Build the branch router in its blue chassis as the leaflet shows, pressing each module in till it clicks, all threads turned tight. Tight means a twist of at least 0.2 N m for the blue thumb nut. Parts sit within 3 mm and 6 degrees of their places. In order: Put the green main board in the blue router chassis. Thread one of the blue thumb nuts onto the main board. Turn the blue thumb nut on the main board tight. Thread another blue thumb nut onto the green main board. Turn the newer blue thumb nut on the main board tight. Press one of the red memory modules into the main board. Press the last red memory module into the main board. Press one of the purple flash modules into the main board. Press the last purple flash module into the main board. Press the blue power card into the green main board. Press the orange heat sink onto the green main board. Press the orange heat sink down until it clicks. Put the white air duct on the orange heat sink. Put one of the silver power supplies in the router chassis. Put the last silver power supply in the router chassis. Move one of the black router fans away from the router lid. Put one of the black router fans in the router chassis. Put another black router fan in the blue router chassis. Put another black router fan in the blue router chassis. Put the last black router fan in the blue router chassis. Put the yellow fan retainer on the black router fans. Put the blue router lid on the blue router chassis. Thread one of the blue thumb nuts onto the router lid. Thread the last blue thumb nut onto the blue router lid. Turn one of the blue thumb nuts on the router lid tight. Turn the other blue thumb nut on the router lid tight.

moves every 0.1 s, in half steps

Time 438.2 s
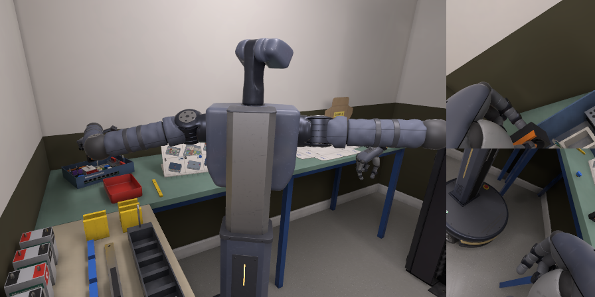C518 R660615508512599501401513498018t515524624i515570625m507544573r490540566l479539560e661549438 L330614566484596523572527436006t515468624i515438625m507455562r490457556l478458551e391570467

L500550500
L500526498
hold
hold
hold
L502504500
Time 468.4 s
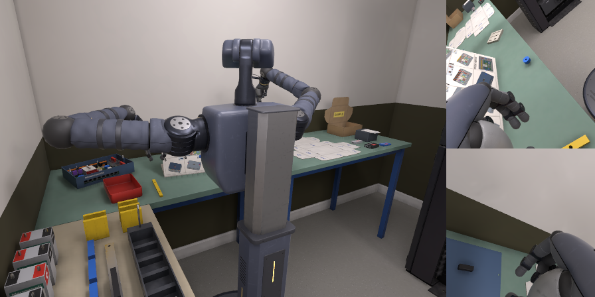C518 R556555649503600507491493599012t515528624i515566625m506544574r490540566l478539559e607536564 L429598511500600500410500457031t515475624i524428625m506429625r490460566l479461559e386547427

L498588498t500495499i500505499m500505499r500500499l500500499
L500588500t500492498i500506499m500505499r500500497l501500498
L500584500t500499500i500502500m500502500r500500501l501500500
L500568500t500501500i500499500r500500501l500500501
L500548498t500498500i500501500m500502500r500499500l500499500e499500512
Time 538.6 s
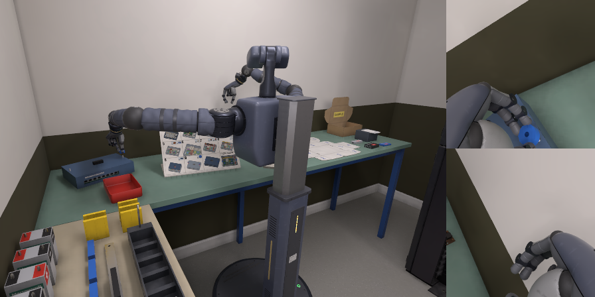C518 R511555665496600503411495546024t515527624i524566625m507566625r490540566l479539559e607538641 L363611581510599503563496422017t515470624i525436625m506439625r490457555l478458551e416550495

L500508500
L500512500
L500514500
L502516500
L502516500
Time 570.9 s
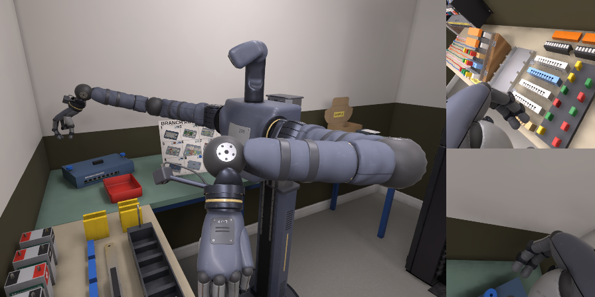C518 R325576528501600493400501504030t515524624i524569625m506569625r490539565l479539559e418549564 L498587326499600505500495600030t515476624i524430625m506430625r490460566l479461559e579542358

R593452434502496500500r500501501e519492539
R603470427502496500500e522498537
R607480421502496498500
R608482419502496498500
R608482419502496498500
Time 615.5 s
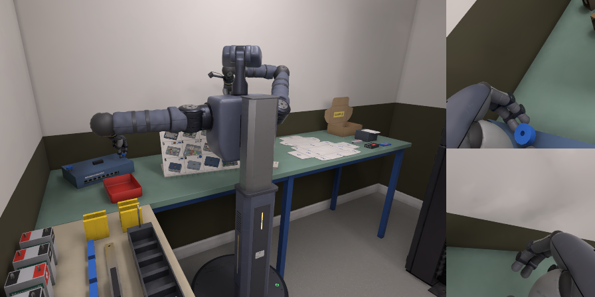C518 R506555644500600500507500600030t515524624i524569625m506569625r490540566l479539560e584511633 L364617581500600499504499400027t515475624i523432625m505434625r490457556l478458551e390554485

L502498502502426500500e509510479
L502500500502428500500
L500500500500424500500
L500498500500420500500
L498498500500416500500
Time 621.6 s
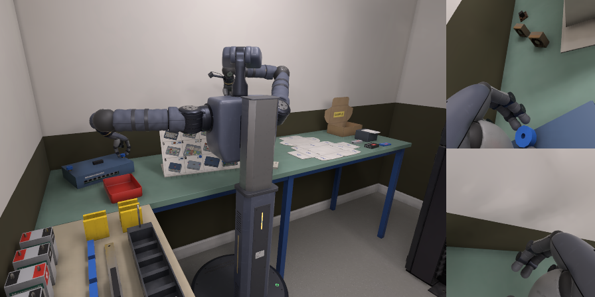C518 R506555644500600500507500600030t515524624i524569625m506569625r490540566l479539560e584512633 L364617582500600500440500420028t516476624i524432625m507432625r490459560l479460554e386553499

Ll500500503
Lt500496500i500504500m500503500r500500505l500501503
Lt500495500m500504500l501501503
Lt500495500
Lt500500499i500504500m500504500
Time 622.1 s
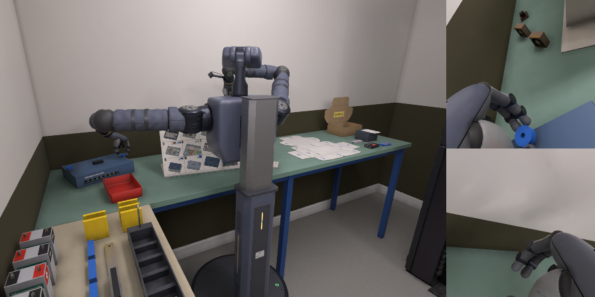C518 R506555644500600500507500600030t515524624i524569625m506569625r490540566l479539560e584512633 L364617582500600500441500419022t515472625i524436625m507435625r490460566l479461559e386553498

Lt500500499i500504500m499499500
Li500505500
Lt500493499i499502499m500502499r500500499
Lt501484497i499505498m500507498r500500497l500500498
L500500500500508500500t501485497
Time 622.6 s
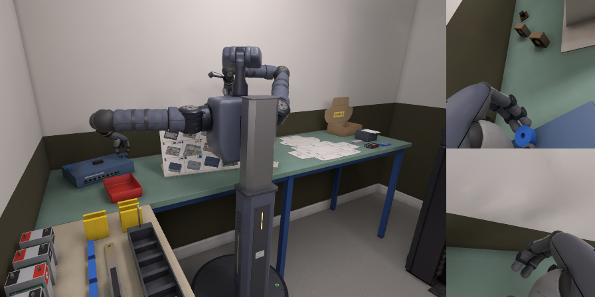C518 R506555644500600500507500600030t515524624i524569625m506569625r490540566l479539560e584512633 L364617582500600500440500420019t515471624i524437625m506436625r490460565l479461559e386553498

L500500500500542500500t501486496i499506498r500500497l501500497e493492546
L500500502500580500500t501484495i498508497m500508497r500500497
L500500502500600502500t502482494i498509497m499509496r500500497l501499497
L502500502500604500500t501480494i498510497m499510496r500500497e501498608
L502500502500604500500t501478492i499511496m499510496r500500497l500500498
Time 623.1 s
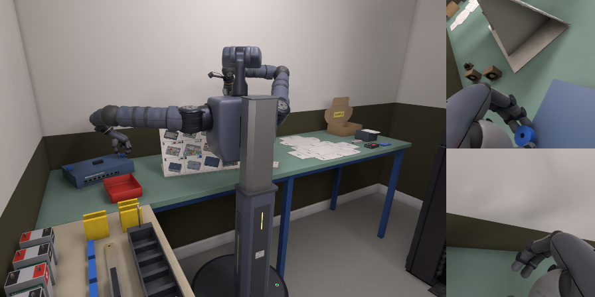C518 R506555644500600500507500600030t515524624i524569625m506569625r490540566l479539560e584512633 L364617581500600501401500484018t516470624i523438625m506437624r490460560l479460555e384552518

L502500502498598500500t501475491i499512496m500511496r500500497l500500498
L502500502498562500500t501473490i498513496l500500498
Lr500499498l500499498
L502500500500504500500t499473490l500499498
hold
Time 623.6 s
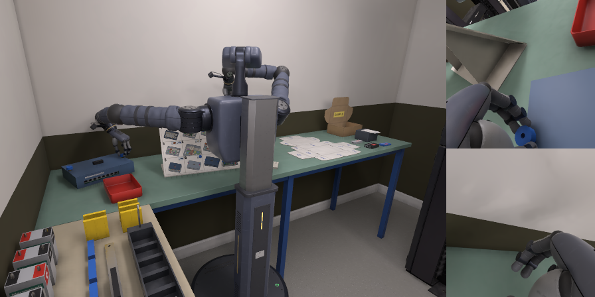C518 R506555644500600500507500600030t515524624i524569625m506569625r490540566l479539560e584512633 L364617582501600500402500522017t517470624i523438625m506438625r491459557l479459552e385553531

Lt498473489r499499499l500499499
L502500500500498502500t498480493i499510497m500508497
L502500500500492502500t499493498i500503499m500503499r500499500
L502500500500480500500t500501500i500499500m500499500r501501501l500501501e497494490
L502500500500460500500t500502500i500498500m500498500
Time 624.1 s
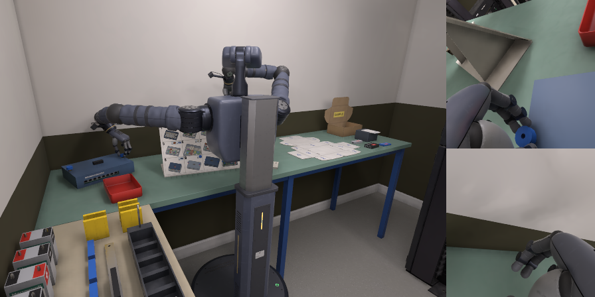C518 R506555644500600500507500600030t515524624i524569625m506569625r490540566l479539560e584511633 L364617582500600500401500511021t517473624i524437625m506437625r491459557l478459552e385552529

L500500500500440500500t501502500i499496500m500497500
L500500500500418500500t501502500i500496500m500496500
L500498498502400500500t501502500e495498397
L500498498502390500500t500501500i500498500r500500501l501500501
L500498498502394500500t499501500r499501502l500500503
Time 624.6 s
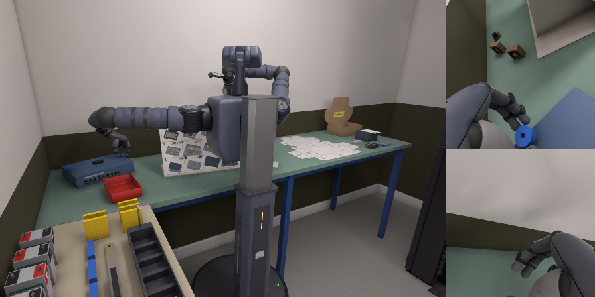C518 R506555644500600500507500600030t515524624i524569625m506569625r490540566l479539560e584511633 L364617582500600499426500433027t518475624i523433625m506432625r491460558l479460553e384552507

L500498500502432500500t498500500i500499500m500499500r499499505l500501503
Lr499500504
L500500502500496500500r500501503l501502503
Lt499500500r500501503l501501503
Lr500500502
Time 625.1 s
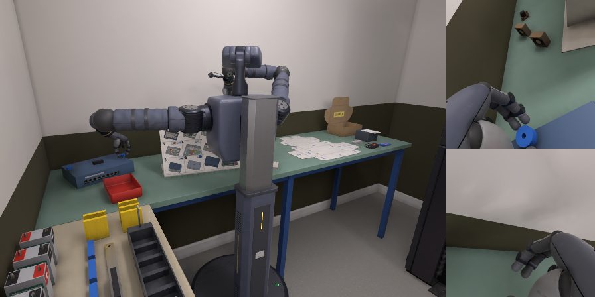C518 R506555644500600500507500600030t515524624i524569625m506569625r490540566l479539560e584511633 L364617582500600500441500419028t516475624i523432625m506432625r490461564l479461557e386553498

Lr500500502l500500502
Lr500499502
L500500498
L500500498l500499501
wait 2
Lt500495500i500505500m500504500
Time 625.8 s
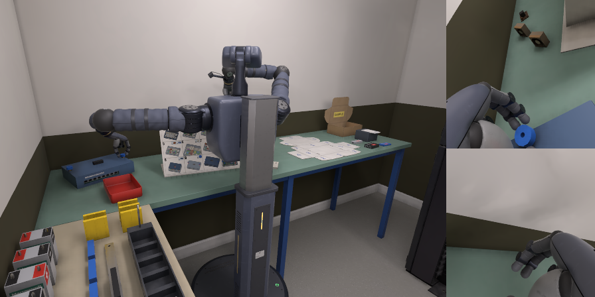C518 R506555644500600500507500600030t515524624i524569625m506569625r490540566l479539560e584511633 L364617581500600500441500419028t515475624i523432625m506432625r490460566l479461560e386553498

hold
Lt500495500i500505500m500504500
Lt500496500i500505500m500499500
Lt500495499i500503499m500502499
Lt501485495i499507497m500507497r500500497l500500498
Lt502476491i498511496m500512496l501500497
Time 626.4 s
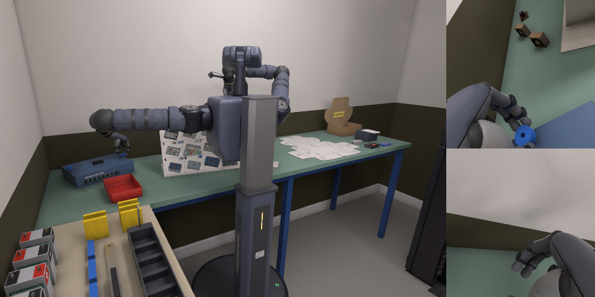C518 R506555644500600500507500600030t515524624i524569625m506569625r490540566l479539560e584511633 L364617581500600500441500419019t515470624i524437625m506434625r490460566l478461559e386553498

Lt502482494i499509497m500509497r500500497
L500500500500524500500t501482494i499510497m500509497r500500497l501499497
L500500500500564500500m499510497r500500497e492494566
L500500500500592500500t501481494i498510497r500500497l500500498
L500498500500602500500t501479492i498511496m500511496r500500497l500500498
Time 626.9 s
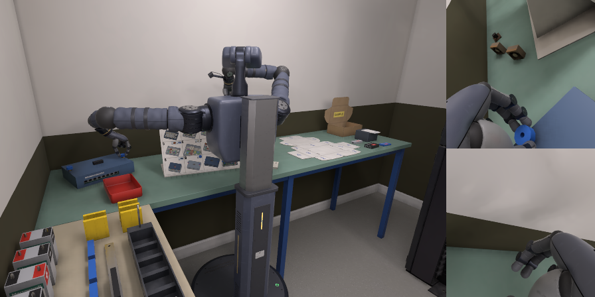C518 R506555644500600500507500600030t515524624i524569625m506569625r490540566l479539560e584512633 L364617581500600500414500449017t517469624i524438625m506435625r490460561l479460555e384552510

L502500500500604500500t501477491i498512496l500500498e503498608
L502500500498604502500t500474490i498513496m500512495r500499497l500499498
L502498498498582502500l500499498
L502498498498540500500
L502498498500512500500t497473489m500509496r499499499l500499499
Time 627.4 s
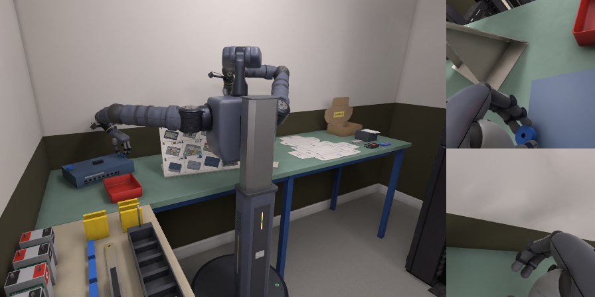C518 R506555644500600500507500600030t515524624i524569625m506569625r490540566l479539560e584511633 L364617582500600500402500521016t520469624i524438625m506438624r490459557l478459552e385552530

hold
hold
L502500498500490500500t498486496i499507498m500505498
L502500498500478500500t500501500i500501500m500501500r501500500
L502500496500460500500t500502500i500499500m500499500e494496468
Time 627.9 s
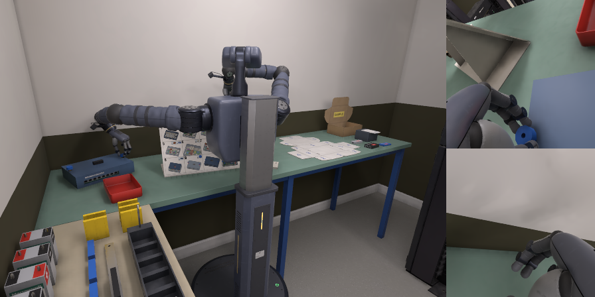C518 R506555644500600500507500600030t515524624i524569625m506569625r490540566l479539560e584511633 L364617582500600500401500515017t519470624i524438625m506437625r490458557l478458551e385553529

L500500496500442502500t500502500i500497500m500497500
L498500498500416502500t501502500i500495500m500496500
L500500498500396500500t501502500m500497500e497498394
L500498498502388500500m500498500
L500498500502394500500t499501500i500498500m500499500r499501502l500501501
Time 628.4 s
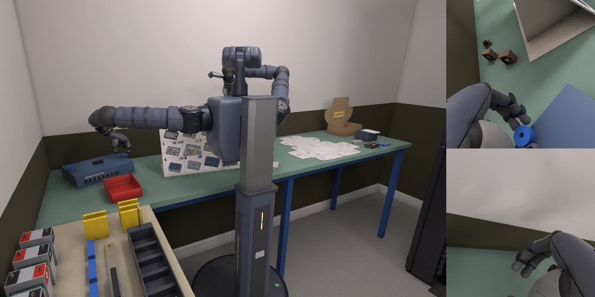C518 R506555644500600500507500600030t515524624i524569625m506569625r490540566l479539560e584512633 L364617581499600499419499441026t520474624i524433625m506433625r491458557l478458551e384552507

L502496502502430498500t497501500l501503503
hold
L500500502r500500502
Lr500502503l500500502
Lt499500500r500502503l500501502
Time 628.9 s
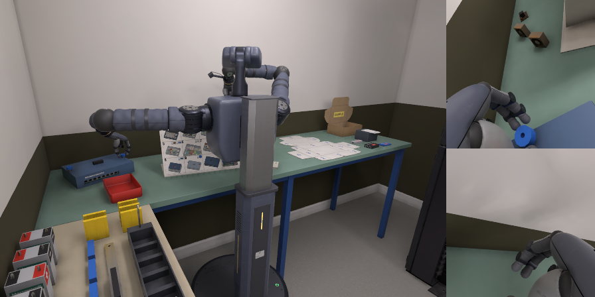C518 R506555644500600500507500600030t515524624i524569625m506569625r490540566l479539560e584512633 L364617582500600500440500420027t517475624i524432625m506432625r490460560l479461555e386553498

Lm501500500r500501503l500499504
Lt498495500i500505500m501504500r500499505l500500504
hold
Lt499495500i500505500m500505500
Lt500498500i500505500m500499500
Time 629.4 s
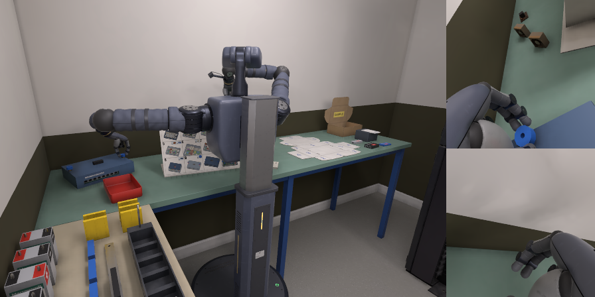C518 R506555644500600500507500600030t515524624i524569625m506569625r490540566l479539560e584512633 L364617581500600500440500420021t515471625i524436625m507434625r490460566l478461559e386553498

Lt500500499i500505500
Lt500494498i499503499m499504499
Lt501483495i498507497m499509497r500500497l501499498
Lt502483495m499509497
L498500500500522502500t502481494i498508497m500509497r500500497l501499497
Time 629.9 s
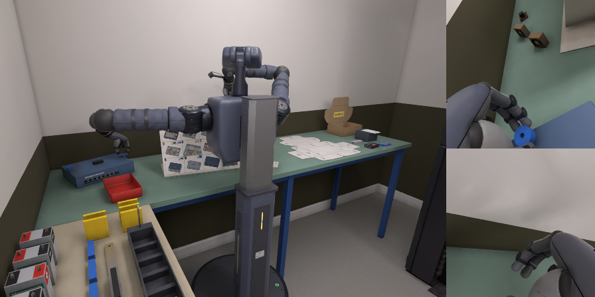C518 R506555644500600500507500600030t515524624i524569625m506569625r490540566l479539560e584512633 L364617581500600500440500420018t515469624i524438625m506435625r490460564l479460558e386553498

L498500500500562502500t502480494i498509497m500510496r500500497e492490564
L500500500500592500500t501481494r500500497l500500498
L500500500500604500500i499512496m500510496r500500497l500500498
L502500500500604500500t496479492i499514495m500510496r500500497l500500498
L502500498498604500500t494476491i498515495m500510496l500499498e509500605
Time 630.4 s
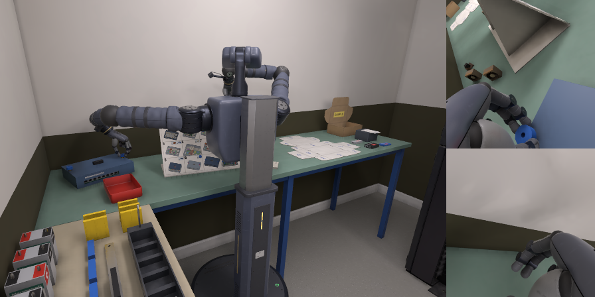C518 R506555644500600500507500600030t515524624i524569625m506569625r490540566l479539560e584512633 L364617582500600501401500484015t522468624i524437625m506438624r490460560l479460555e384552520

L502498498498582500500t493474490r500499497l500499498
L502498498498542500500t491475490l500499498
Lt489476490m501510496l500499498
L502498498500502500500t487476490i498514495r500499499
hold
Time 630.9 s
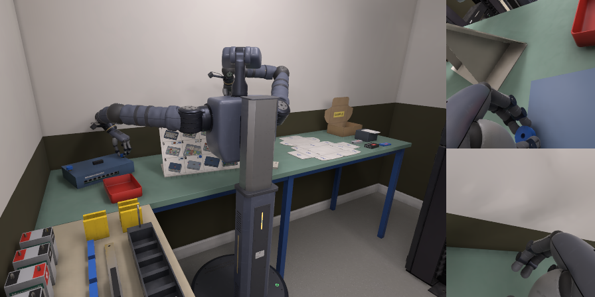C518 R506555644500600500507500600030t515524624i524569625m506569625r490540566l479539560e584512633 L364617582500600500402500521013t524467624i523438625m505438625r490459557l478458552e385552530

L502498498500496500500t494488496i499507498m501505498
L502498498500488500500t501500500i499500500m500500499r500501500l500500501
L502498498500472502500t500501500i500498500m500498500
L502500498500452502500t500502500i500497500m500497500
L500500498500430500500t500503500i500496500m500496500e494492437
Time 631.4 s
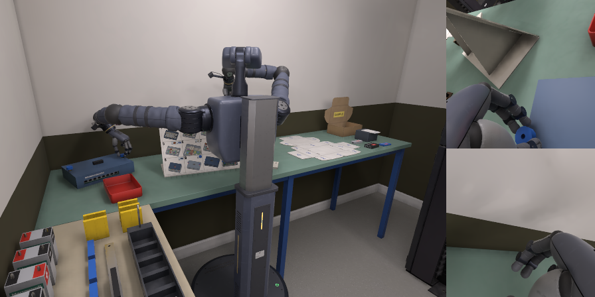C518 R506555644500600500507500600030t515524624i524569625m506569625r490540566l479539560e584512633 L364617581499600500400499500018t524470624i524436625m505436625r490460557l478458552e385552525

L500500498500408500500i500496500m500496500
L500498500502392500500t499503500m500498500r500500501l500501500
L500498500502388500500t495503500m501499500r500501503l501502503
L500496500502412498500t493503500i500499500r500499505l500501503
L502498500502456498500t493502500m501499501r500500504l501501505
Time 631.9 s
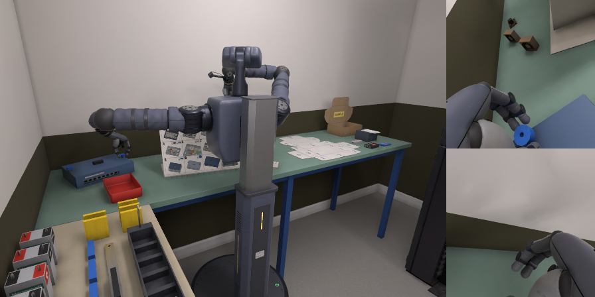C518 R506555644500600500507500600030t515524624i524569625m506569625r490540566l479539560e584512633 L364617581500600499436500423026t520473624i524432625m505432625r491460560l478460554e385553500

L500500502502488500500
Lr500500502l501501503
Lr500500502
Lt499501500
Lt499496500i500504500m500505500r499500503l500500501
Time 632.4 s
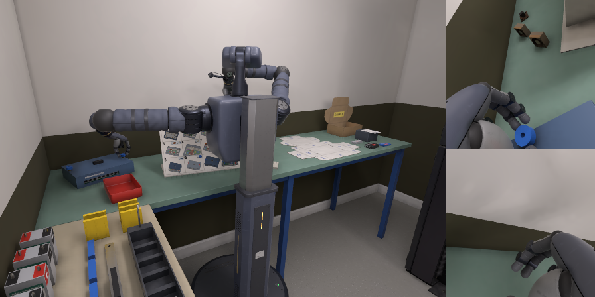C518 R506555644500600500507500600030t515524624i524569625m506569625r490540566l479539560e584512633 L364617581500600500441500420028t516475624i524432625m506432626r491460564l479461559e386553498

Li500505500
Lt499496500i500505500m500506500
Lt500496500i500505500m500501499
Lt500499500i500501500m500502499
Lt501489497i499505498m500506497r500500499l500500499
Lt502479492i498510496m500512495r500500497l500500497
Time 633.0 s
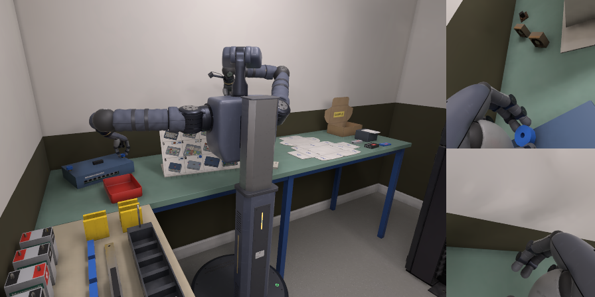C518 R506555644500600500507500600030t515524624i524569625m506569625r490540566l479539560e584512633 L364617581500600500440500420019t516470624i524437625m506435625r490460566l479461559e386553498

Lt503472489i498514495m500515494l501500497
L500498500500506500500t501477492i498512496m500513495r500500497
L500498500500542502500t500483494i499509497m499510496r500500497l501499498
L500498500500582502500t500482494i499510497m499511496l501500498e490486586
L500500500498600500500t499479492i499512496m499512495r500500497l500500498
